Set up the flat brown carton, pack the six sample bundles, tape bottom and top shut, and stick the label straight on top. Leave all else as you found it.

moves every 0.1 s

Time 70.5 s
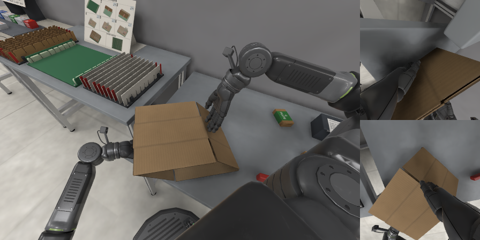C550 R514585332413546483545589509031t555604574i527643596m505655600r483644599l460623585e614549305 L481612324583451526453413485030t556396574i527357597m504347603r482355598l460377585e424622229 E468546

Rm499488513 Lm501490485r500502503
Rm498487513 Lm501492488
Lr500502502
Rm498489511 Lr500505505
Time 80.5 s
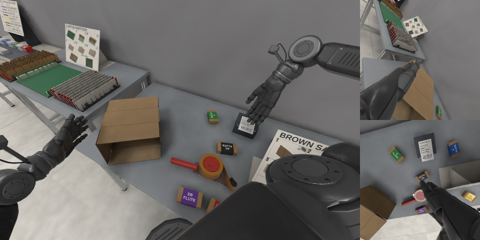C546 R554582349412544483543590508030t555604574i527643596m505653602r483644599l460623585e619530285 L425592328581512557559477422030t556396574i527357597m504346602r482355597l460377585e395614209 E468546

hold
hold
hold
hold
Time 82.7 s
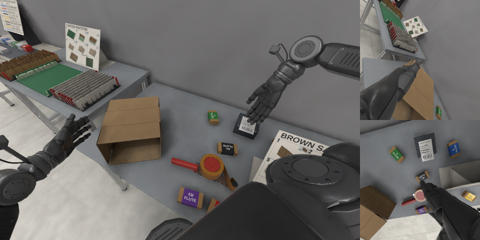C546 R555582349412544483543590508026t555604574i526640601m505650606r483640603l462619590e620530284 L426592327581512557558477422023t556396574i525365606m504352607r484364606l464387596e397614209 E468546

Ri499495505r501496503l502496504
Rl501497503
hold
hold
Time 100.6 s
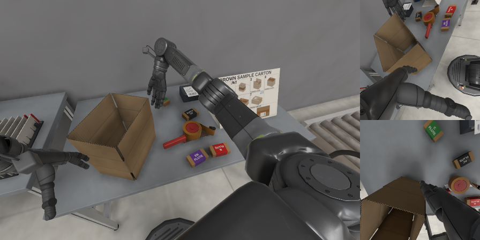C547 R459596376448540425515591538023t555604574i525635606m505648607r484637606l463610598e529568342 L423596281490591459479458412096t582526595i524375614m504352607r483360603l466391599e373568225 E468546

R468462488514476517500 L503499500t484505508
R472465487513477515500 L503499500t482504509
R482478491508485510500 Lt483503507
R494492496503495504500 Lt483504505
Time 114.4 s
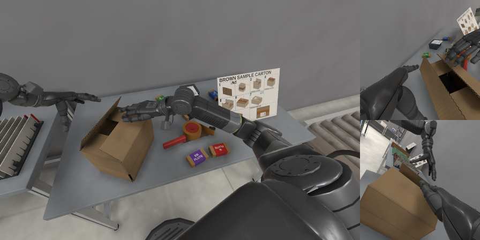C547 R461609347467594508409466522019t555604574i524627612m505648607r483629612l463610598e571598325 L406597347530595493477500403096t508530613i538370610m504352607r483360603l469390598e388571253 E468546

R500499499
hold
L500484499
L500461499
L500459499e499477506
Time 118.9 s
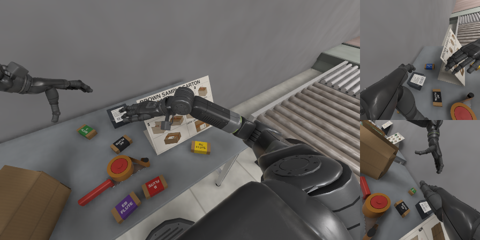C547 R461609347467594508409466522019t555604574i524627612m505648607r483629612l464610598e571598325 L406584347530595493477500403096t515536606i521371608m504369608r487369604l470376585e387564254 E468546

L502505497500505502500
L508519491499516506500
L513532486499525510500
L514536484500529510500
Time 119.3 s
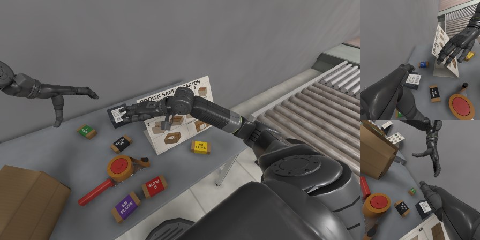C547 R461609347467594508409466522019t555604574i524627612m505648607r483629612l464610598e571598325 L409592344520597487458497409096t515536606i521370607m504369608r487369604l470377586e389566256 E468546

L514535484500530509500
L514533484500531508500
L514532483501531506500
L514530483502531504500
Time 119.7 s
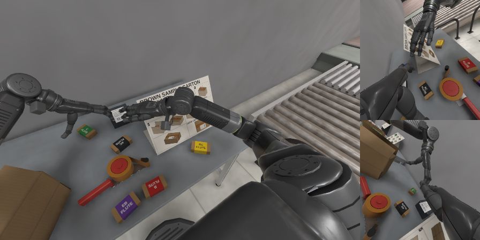C547 R461609347467594508409466522019t555604574i524627612m505648607r483629612l464610598e571598325 L414607338502599483423490437096t515536606i521370607m504369608r487369604l470377586e392572258 E468546

L513529483502531503500
L514527484502532502500
L515526484502532500500e509508506
L515524484503531498500e508508505
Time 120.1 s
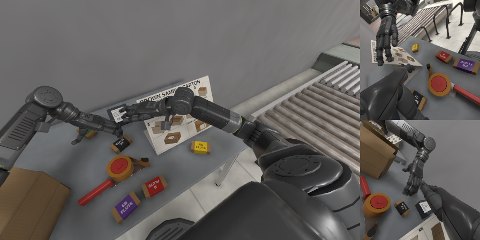C547 R461609347467594508409466522019t555604574i524627612m505648607r483629612l464610598e571598325 L420619332492599488403489478096t515536606i521370607m504369608r487369604l470377586e396576259 E468546

L515524484503531497500
L515523484503531496500
L516522484503531494500
L517521484504531492500
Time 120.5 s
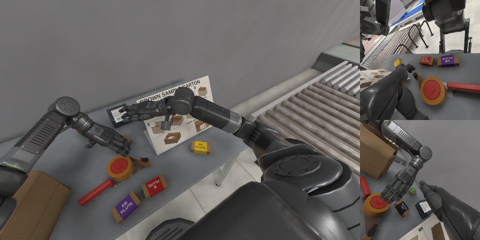C547 R461609347467594508409466522019t555604574i524627612m505648607r483629612l464610598e571598325 L426630326494600496403495523096t515536606i521370607m504369608r487369604l470377586e400581261 E468546

L514516486503525493500
L508508492502514496500
hold
L499499499500500500500
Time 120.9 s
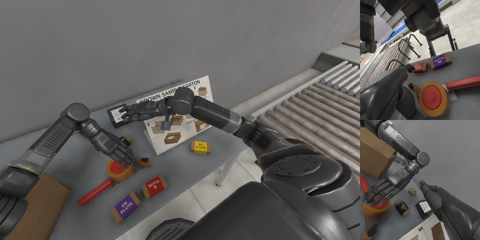C547 R461609347467594508409466522019t555604574i524627612m505648607r483629612l464610598e571598325 L430634322500600501411500546096t515536606i521370607m504369608r487369604l470377586e402584261 E468546

hold
L499505498t500496504i500505504m500505504r500505504l502505505
L499521496t500490509i500511509m500510509r500510509l502505506
L499533494t500492507i500503502m500501501r500506505l501502502
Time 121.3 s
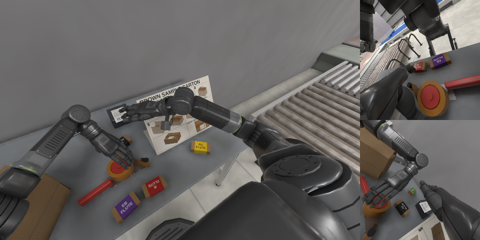C547 R461609347467594508409466522019t555604574i524627612m505648607r483629612l464610598e571598325 L430638322500600500411500545096t515533610i521374611m504374611r487373608l472382591e403586261 E468546

L499534496t500501499i500501501m500500501r500501501l500501501
L499530498t500499500i500503502m500504502r500503502l500501501
L499528499i500504504m500505504
L499523498i500505504m500505504
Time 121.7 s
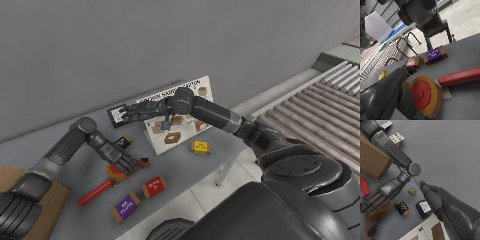C547 R461609347467594508409466522019t555604574i524627612m505648607r483629612l464610598e571598325 L430652321500600500411500545096t515530612i521379614m504378615r487378612l472383592e407590261 E468546

L500512498t500498502m500502503
Lm500502501
Lt500499501
Lt500498501i500502500m500502500
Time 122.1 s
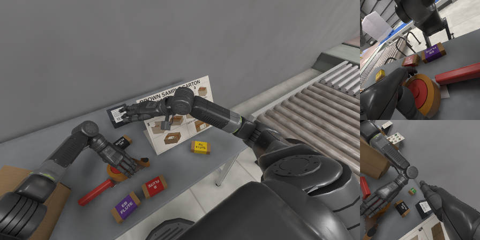C547 R461609347467594508409466522019t555604574i524627612m505648607r483629612l464610598e571598325 L430656321500600500411500545096t515527614i521381616m504380617r487379613l472383592e408591261 E468546

L500499499t500489505i500508503m500504501
Lt500499500i501499499m499500500
L501498500i501497499
Lt500505498
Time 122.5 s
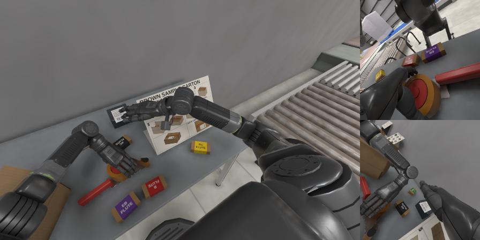C547 R461609347467594508409466522019t555604574i524627612m505648607r483629612l464610598e571598325 L430656321500600500411500545096t515522617i521384617m504382617r487379613l472383592e408591261 E468546

Lm500499500
hold
hold
Lt500497502i500504503m500504503r500505503l500504504
Lt500490506i500510506m500509506r500510507l500509508
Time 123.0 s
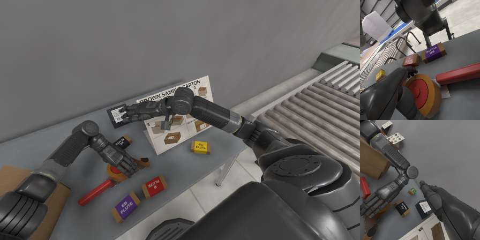C547 R461609347467594508409466522019t555604574i524627612m505648607r483629612l464610598e571598325 L430655321500600500411500545096t515524616i521382617m504382618r487382615l472385594e408591262 E468546

Lt500488507i500512508m500512508r500512507l500511509
Li500512506m500512505r500512506l500510507
Lt500494503i500512505m500512503r500513503l501509506
Lt500497501i499501500m500512501r500511501l501510505
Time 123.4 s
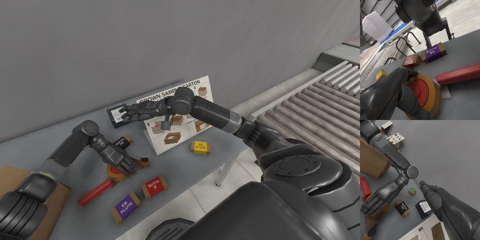C547 R461609347467594508409466522019t555604574i524627612m505648607r483629612l464610598e571598325 L430655321500600500411500545096t515517621i522392623m504395625r487395622l472397603e408591262 E468546

L499500499t500491503i499502501m500499500r500502500l500501500
Lt500473506i499508502m501500500
Lt500457506i500518504m501505501r500497500
Lt500453504i499523505m501511501r501505501
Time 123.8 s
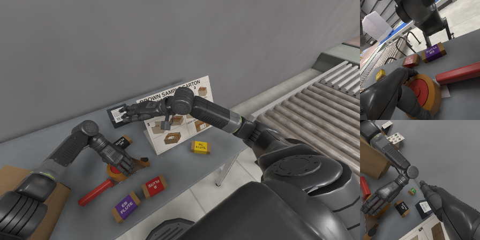C547 R461609347467594508409466522019t555604574i524627612m505648607r483629612l464610598e571598325 L430655322500600500411500545096t515512623i521392623m504394625r487396621l472399604e408591262 E468546

Li499523505m500513501r501509502
Lt500458503m500514501l500500501
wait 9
Lt499458503
hold
hold
Rt506493504i498494505m500488509r503487507l504495504
Rt503492504i498489507m499486511r504485508l501494504
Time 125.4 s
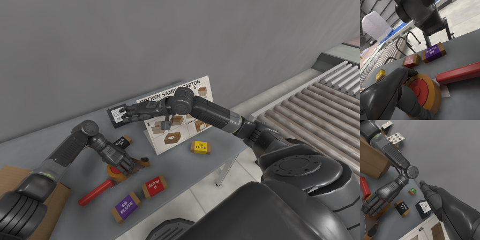C547 R461609347467594508409466522019t556603575i524627612m505646609r484627613l464609599e571598325 L430655322500600500411500545096t515512623i522393623m504394625r487396621l472399604e408591262 E468546

Rt511489506i498485508m499485511r502485508l498487507
Rt531472506i500485507m499484509r499484506l494486507
Rt531473505i503484506m498484508r495483505l495485506 Lt498459503r502509502
Rt527468505i503484505m497483507r497483504l496485504
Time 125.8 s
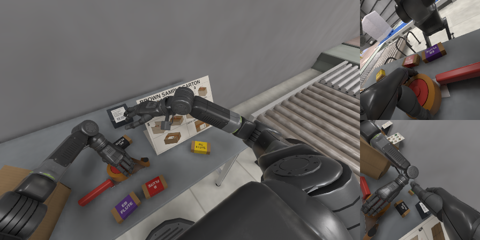C547 R461609347467594508409466522019t577585582i523611621m503627621r485608622l461596606e571598325 L430655322500600500411500545096t515512623i522393623m504394625r487396621l472399604e408591262 E468546

Rt517461506i501484504m498483506r499483503l497485504
Rt510462508i499484502m500483505r501483501l499485502
Rt504464507i499485502m501483503r502483500l502485502
Rt499464505i499486501m501483502r502483499l504486501
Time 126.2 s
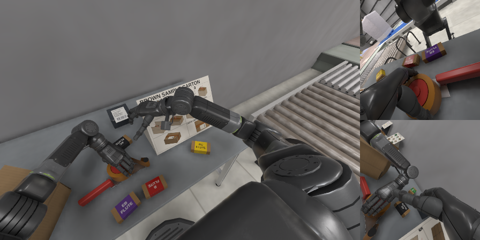C547 R461609347467594508409466522045t599536592i524587626m502603629r484583625l459574611e571598325 L430655322500600500411500545096t515512623i522393623m504394625r487396622l472399604e408591262 E468546

Rt497465502i499488501m501483501r502484498l505487500
Rt498466497i499488500m501483500r502484497l504488499
Rt496467493i499488500m501483499r502484496
Rt492473496i499488499m501483498r502486496l502495499
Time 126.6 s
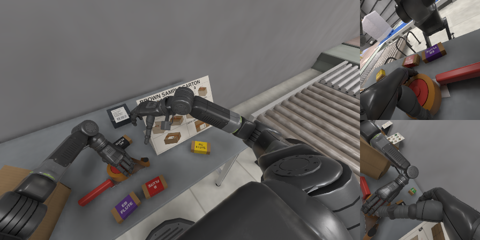C547 R461609347467594508409466522065t597499593i523574627m503585630r486565623l464560611e571598325 L430655322500600500411500545096t515512623i522393623m504394625r487396622l472399604e408591262 E468546

R500499499t489481501i499488498m501484496r502487496l502496498
Rt488490506i499488498m501484496l502496498
Rt485494509i499489498m500486496l501495497
Rt484496510i499489497m500488497l500495497 Lt498460503m501514502
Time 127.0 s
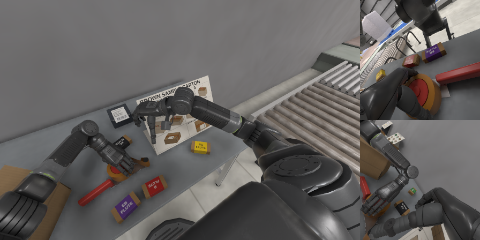C547 R461609347467594508409466522069t582475595i522557625m504562625r488550619l466554608e571598325 L430655322500600500411500545096t515512623i522393623m504394625r487396622l472399604e408591262 E468546

Rt483496510m500488496l499496498
Rt479497510
Rt480497508 L501496499e497496501
Rt481495505 L501487499e494494500
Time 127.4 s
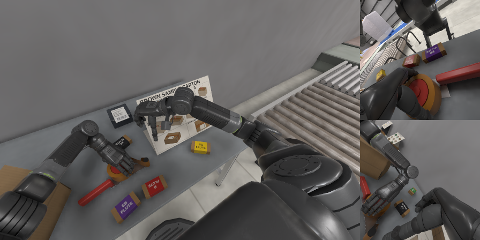C547 R461609347467594508409466522063t558472609i521550623m504550622r488550618l468553607e571598325 L430655321500600500411500545096t515512623i522394623m504394625r487396622l472399604e408591262 E468546

R500498499t479498505 L500476499e491492498
Rt480499504 L500467499
R503498487500499500500t482498502 L500464499500498500500
R507497469500497500500 L499464501500495500500
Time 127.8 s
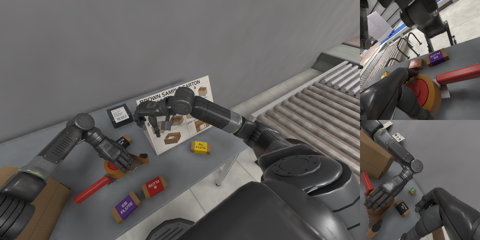C547 R462609345467594508409466522064t534471615i521550623m504550622r488550618l468553607e572598324 L430644321500600500410500544096t514511623i522394623m504394625r487396622l472399604e403587260 E468546

R506495454501494499500 L498468504500491500500
R501493446501490499500 L498472505500486500500
R488490446500486499500 L497472507500482500500t500461504i497522505
R474488451500484498500 L496471508500479499500
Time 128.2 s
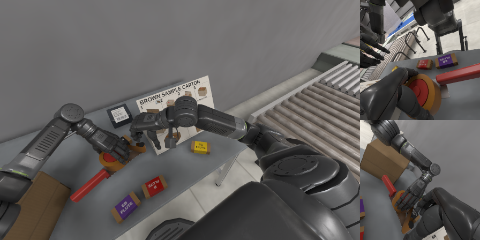C547 R461606325467594504406467509064t529471615i521550623m504550622r488550618l468553607e571600323 L429632324499600500404499527096t514512623i522393623m504394625r487396622l472399604e399585259 E468546

R461486459500483498500 L496469509500477499500
R453486467500483498500 L496470507500477500500e486492491
R449486472500483499500 L497470507500478500500e487491492
R448485474501484499500 L497470507500478500500e489492492
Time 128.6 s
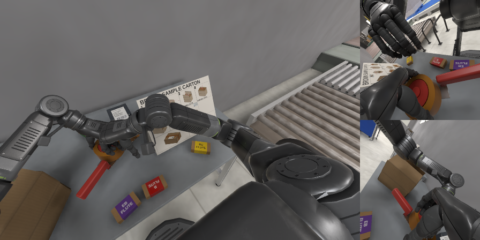C547 R443601310469595497406469485064t529471615i521550623m504550622r488550618l468553607e547600329 L428619328500600500400500493096t514513623i522393624m504395626r487396622l472399604e394581255 E468546

R449485473501486499500 L498470507500481500500e491491495
R452485469500489499500 L497469507500485500500e494488499
R464489474500493500500 L498475506501491500500e497490502
R483493486 L500486503501496500500e499494502
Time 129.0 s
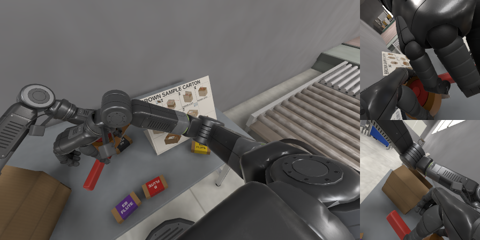C547 R424595298472596492409471470064t529471615i521550623m504550622r488550618l468553607e523595329 L427608331500600500404500471096t514513623i522393624m504395626r487396622l472399604e392578254 E468546

hold
hold
hold
Lt501460504
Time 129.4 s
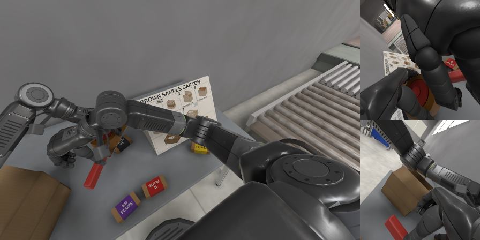C547 R423595297472596492409471469064t529471615i521550623m504550622r488550618l468553607e522595328 L427608332500600500404500470096t514513623i522393624m504395626r487396622l472399604e391577254 E468546

hold
R501499500
R502499500
hold
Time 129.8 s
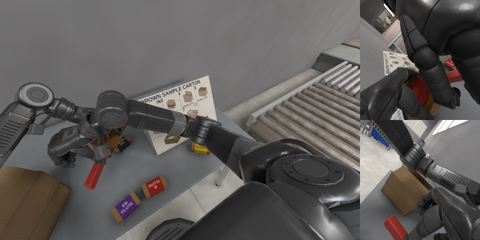C547 R423595298472596492409471470064t529471615i521550623m504550622r488550618l468553607e522595329 L427608332500600500404500470096t515512623i522393624m504395626r487397622l472399604e391577254 E468546

hold
hold
R502515500
R503530500501499501500
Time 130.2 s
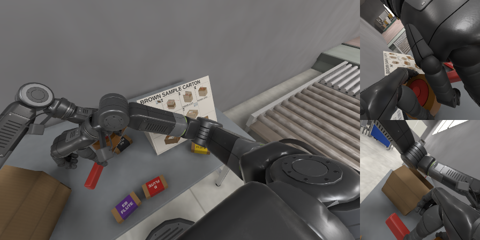C547 R423600298472596492409471469064t529471615i521550623m504550622r488550618l468553607e523597328 L427608332500600500404500471096t515512623i522393624m504395626r487397622l472399604e391577254 E468546

R503537501
R502536501501499501500
R501535501 Lt499461504
R501533500
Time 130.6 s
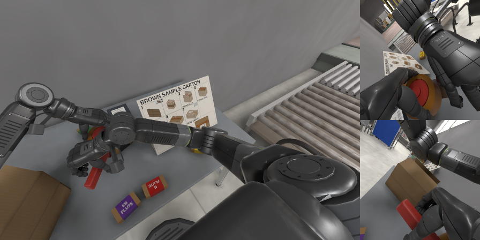C547 R423615299471595493410470468064t529471615i521550623m504550622r488550618l468553607e529604324 L427608332500600500404500471096t515513623i522393624m504395626r487397622l472399604e391577254 E468546

R501529499
R501524500
R502519500
R502515499
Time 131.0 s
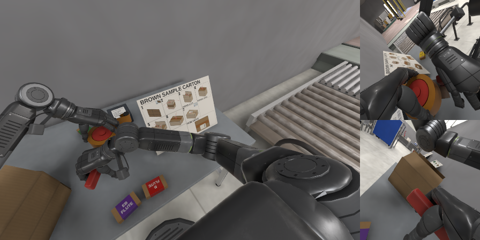C547 R424625299471595493410470468064t529471615i521550623m504550622r488550618l468553607e533608321 L427608332500600500404500471096t515513623i522393624m504395626r487397622l472399604e391577254 E468546

R502509499t499499499
R501502499
hold
Lt498462504r503509502
Rt500500501
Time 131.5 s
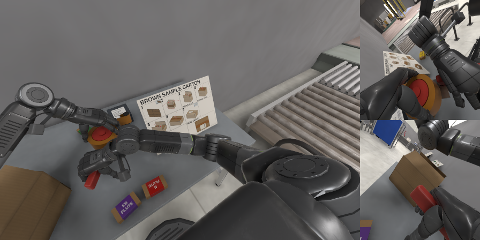C547 R424627299471595493410470468065t528470614i521550623m504550622r488550618l468553607e533609321 L427608332500600500404500471096t515513623i522393624m504395626r487397622l472399604e391577254 E468546

hold
hold
R501498499
hold
hold
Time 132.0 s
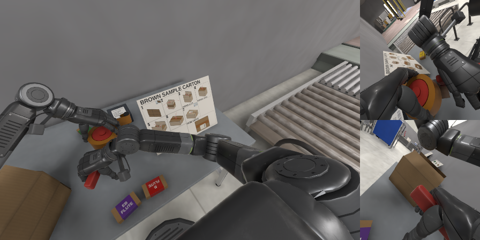C547 R424627299470595493410470468061t529474617i521550623m504550622r488550618l468553607e533609321 L427608332500600500404500471096t515513623i522393624m504395626r488396622l472399604e391577254 E468546

hold
Rt487514506i499493496m501488491r502487492l502490495
Rt486522507i499490495m501487491
Rt487530508i499490494m501487490r502487491l502490494
Rt489541504i500493495m500489489r502489490l501490494
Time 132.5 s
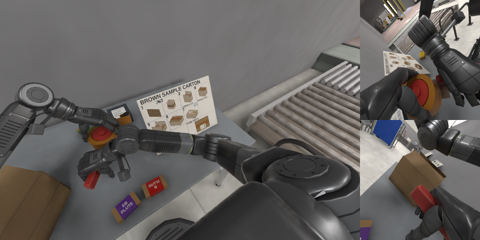C547 R424627299470595493410470468031t515494624i520541618m505538613r490537611l473547603e533609321 L427608332500600500404500471096t515513623i522393624m504395626r488396622l472399604e391577254 E468546

Rt489540499i500496496m500489488r501489489l501491493
Rt493543492i500497496m500491489r501490489l501491493
Rt501540488i500498497m500495491r501493490l500491493
R500498499t507538486i500498496r501496492l500491492 Lt500462504r501508502
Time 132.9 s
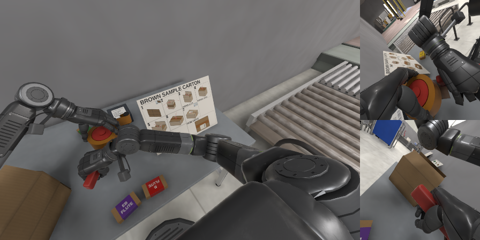C547 R424627299471595493410470468000t507526624i520536612m505532604r491525597l478542596e533609320 L427608332500600500404500471096t514513623i522394624m504395626r488397622l472399604e391577254 E468546

Rt511536485i499498496m500493490r501498493l499491492
Rt515534484i499498496m500492488r500499495l498492491
Rt516534483i499497495m500492488r500500495l497492490
Rt516533482i499495494m500492488r500500495l498493490
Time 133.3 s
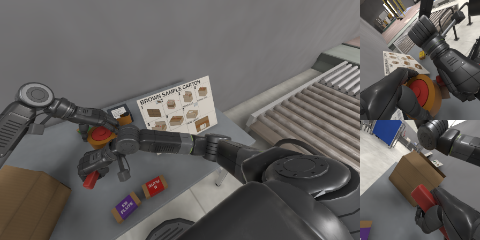C547 R424627299470595493410470468000t512532622i520538610m505535601r492522589l477529584e533609320 L427608332500600500404500471096t514513623i522394624m504395626r487397623l472399604e391577254 E468546

Rt516512494i500503504m500505507r499507508l497505507
Rt514481503i500500503m500509510r499508512l497506509
Rt510474504r499508512
Rt507468503i500501503m500507508r499509511l496508508
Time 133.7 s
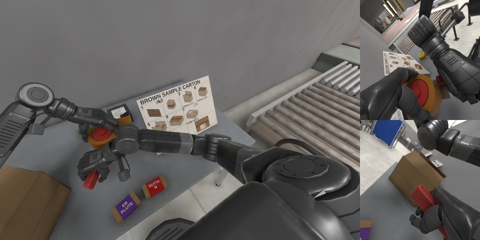C547 R424626299470595493410470468005t526520624i520540613m505542609r491530598l478531587e533609321 L427608332500600500404500471096t514513623i522394624m504395626r487397623l472399604e391577254 E468546

Rt506468498m500504506r498510510l495508508 Lt501462504i497522504m501512500r502507501
Rt501471495i500503504m500503505r498511510l495508508
Rt505475492i500504503m500503505r498510508l494508507
Rt503482492i500504503m499503504r498507506l493502504
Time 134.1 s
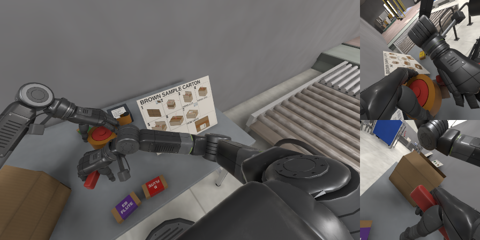C547 R424626299471595493410470468046t530483621i520543618m505546616r489542610l476544597e533609321 L427608332500600500404500471096t515513623i521395624m504395626r487397623l472399604e391577254 E468546

Rt503491496i501504503m499503504r500505505l494500503
Ri501503503m499503504r500504504l495499502
Rt499500500i501503503m500502503r500503504l495499502
Rt500497498i500502502r500503503
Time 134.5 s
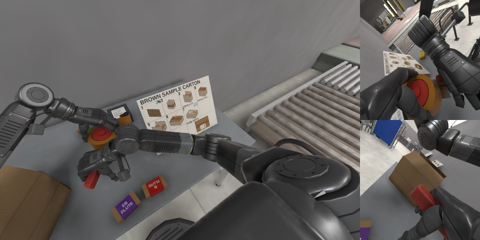C547 R424626299471595493410470468057t533476618i521548621m504549621r489548616l473548601e533609321 L427608332500600500404500471096t515513623i521395624m504395625r487397623l472399604e391577254 E468546

Rt501496498l495499501
Rt501507503l495499501
Rt500518507
Rt497524506l496498501
